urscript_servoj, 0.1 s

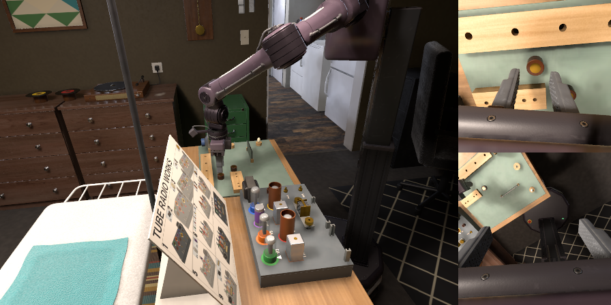R joints 149 -11 -117 71 -78 67 165, 438 88 574, 0 0 -100, 0 -100 0, 110. L joints 58 64 -89 79 -59 -8 121, 437 423 61, -1 -1 -100, 32 -95 0, 37. Torso joints 935. Base. Camera 41 1250 595, 35 -81 -46, -93 -38 -5
servoj([2.5984, -0.1967, -2.0415, 1.2322, -1.3549, 1.1630, 2.8715]) # right
rq_move(0) # right
servoj([1.0050, 1.1160, -1.5596, 1.3771, -1.0313, -0.1371, 2.1134]) # left
rq_move(168) # left
set_torso([0.935])
set_base([0.000, 0.000, 0.0000])

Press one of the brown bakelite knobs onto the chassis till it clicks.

servoj([2.5996, -0.1953, -2.0377, 1.2356, -1.3562, 1.1621, 2.8738]) # right
servoj([0.9760, 1.0890, -1.5506, 1.3436, -1.0102, -0.1500, 2.0956]) # left
set_base([0.000, 0.000, 0.0003])
